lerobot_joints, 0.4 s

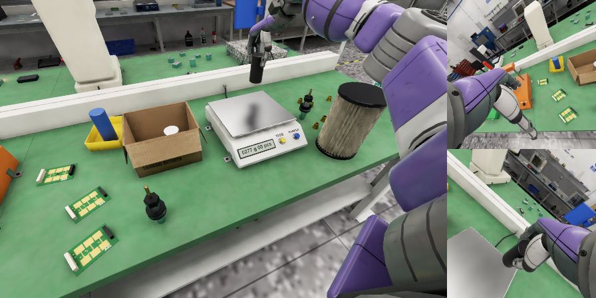R joints 134 72 -83 56 89 -66 -7, 583 -590 925, 0 0 -100, 99 -17 0, 35, tips 15 22 124, 23 72 126, 4 73 126, -12 66 122. L joints 155 43 -72 113 89 -104 69, 470 120 1102, 0 0 -100, -100 0 0, 96, tips 15 12 123, 21 -106 124, 4 -106 125, -13 -107 122. Torso joints 270. Camera 186 -57 1156, 52 -50 -69, -69 -72 0
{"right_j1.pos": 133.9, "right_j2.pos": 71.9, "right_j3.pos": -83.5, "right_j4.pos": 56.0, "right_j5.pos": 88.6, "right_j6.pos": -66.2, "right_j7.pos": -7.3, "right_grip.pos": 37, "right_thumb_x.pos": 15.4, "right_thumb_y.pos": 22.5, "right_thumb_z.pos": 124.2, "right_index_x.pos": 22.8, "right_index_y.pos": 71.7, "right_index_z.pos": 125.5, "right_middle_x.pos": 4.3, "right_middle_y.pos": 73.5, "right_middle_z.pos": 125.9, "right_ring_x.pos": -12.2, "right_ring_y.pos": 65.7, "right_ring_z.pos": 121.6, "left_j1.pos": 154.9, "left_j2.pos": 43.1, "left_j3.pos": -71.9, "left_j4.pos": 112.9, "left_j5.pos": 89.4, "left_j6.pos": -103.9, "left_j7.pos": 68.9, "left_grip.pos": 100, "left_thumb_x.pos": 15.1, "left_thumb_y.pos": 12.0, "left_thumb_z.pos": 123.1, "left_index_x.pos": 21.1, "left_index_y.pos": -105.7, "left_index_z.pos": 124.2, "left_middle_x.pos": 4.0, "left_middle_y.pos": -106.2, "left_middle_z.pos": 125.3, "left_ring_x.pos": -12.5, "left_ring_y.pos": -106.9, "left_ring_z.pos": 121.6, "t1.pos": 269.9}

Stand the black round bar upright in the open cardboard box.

{"right_j1.pos": 134.7, "right_j2.pos": 71.9, "right_j3.pos": -84.1, "right_j4.pos": 56.8, "right_j5.pos": 88.3, "right_j6.pos": -66.5, "right_j7.pos": -6.5, "right_grip.pos": 21, "right_thumb_x.pos": 19.3, "right_thumb_y.pos": 62.2, "right_thumb_z.pos": 107.1, "right_index_x.pos": 20.6, "right_index_y.pos": 46.9, "right_index_z.pos": 117.5, "right_middle_x.pos": 4.9, "right_middle_y.pos": 57.2, "right_middle_z.pos": 120.7, "right_ring_x.pos": -12.2, "right_ring_y.pos": 65.6, "right_ring_z.pos": 121.6, "left_j1.pos": 154.8, "left_j2.pos": 43.2, "left_j3.pos": -71.9, "left_j4.pos": 113.0, "left_j5.pos": 89.4, "left_j6.pos": -103.9, "left_j7.pos": 68.9, "left_grip.pos": 100, "left_thumb_x.pos": 15.1, "left_thumb_y.pos": 12.0, "left_thumb_z.pos": 123.1, "left_index_x.pos": 21.1, "left_index_y.pos": -105.7, "left_index_z.pos": 124.2, "left_middle_x.pos": 4.0, "left_middle_y.pos": -106.2, "left_middle_z.pos": 125.3, "left_ring_x.pos": -12.5, "left_ring_y.pos": -106.9, "left_ring_z.pos": 121.6, "t1.pos": 270.5}
